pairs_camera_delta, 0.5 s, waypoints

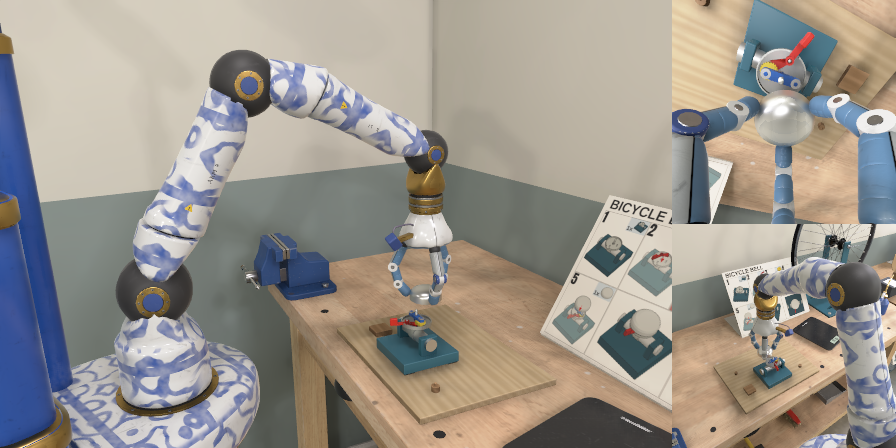R 163 119 1018, 4 96 28, -25 -26 93, 52, tips 0 -33 147, 30 17 146, -30 17 146. Base. Camera 527, -4 -96 -27

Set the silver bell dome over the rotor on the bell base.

position x=-21 y=+14 z=-22 rotation rx=-0.3 ry=-0.1 rz=+0.4 grip=-15 thumb thumb_x=+0 thumb_y=+7 thumb_z=-2 index index_x=-9 index_y=-5 index_z=-3 middle middle_x=+9 middle_y=-5 middle_z=-3
